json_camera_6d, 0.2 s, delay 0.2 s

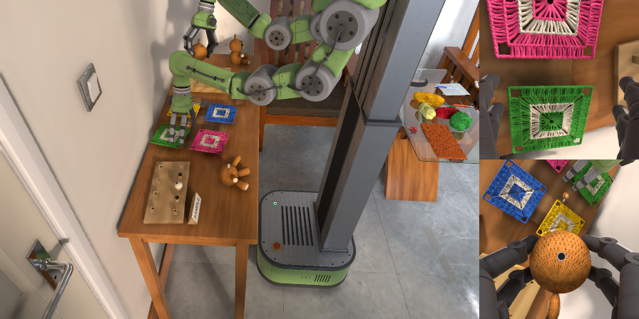R -157 -412 1304, -21 90 39, -84 4 -54, 43, tips 20 -28 145, 18 30 145, -18 32 145, -18 -30 145. L -208 -103 1255, -6 84 53, -19 51 -84, 126, tips 19 74 147, 18 -74 147, -18 -74 146, -18 74 147. Base. Camera 1643, 2 -72 -70
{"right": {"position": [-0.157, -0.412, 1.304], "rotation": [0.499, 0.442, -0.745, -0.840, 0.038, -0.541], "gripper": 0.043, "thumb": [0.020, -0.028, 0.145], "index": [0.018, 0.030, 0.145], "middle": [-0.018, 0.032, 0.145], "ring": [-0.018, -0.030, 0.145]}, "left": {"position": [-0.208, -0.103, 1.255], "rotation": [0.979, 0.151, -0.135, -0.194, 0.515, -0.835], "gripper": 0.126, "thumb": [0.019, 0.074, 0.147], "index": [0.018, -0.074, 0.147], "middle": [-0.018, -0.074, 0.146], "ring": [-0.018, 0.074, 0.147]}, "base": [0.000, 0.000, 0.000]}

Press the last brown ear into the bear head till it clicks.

{"right": {"position": [-0.157, -0.412, 1.304], "rotation": [0.499, 0.443, -0.745, -0.840, 0.038, -0.541], "gripper": 0.028, "thumb": [0.018, 0.014, 0.123], "index": [0.020, -0.029, 0.108], "middle": [-0.017, -0.028, 0.100], "ring": [-0.017, 0.028, 0.103]}, "left": {"position": [-0.208, -0.086, 1.273], "rotation": [0.979, 0.152, -0.135, -0.194, 0.515, -0.835], "gripper": 0.126, "thumb": [0.019, 0.074, 0.147], "index": [0.018, -0.074, 0.147], "middle": [-0.018, -0.073, 0.147], "ring": [-0.018, 0.073, 0.147]}, "base": [0.000, 0.000, 0.000]}
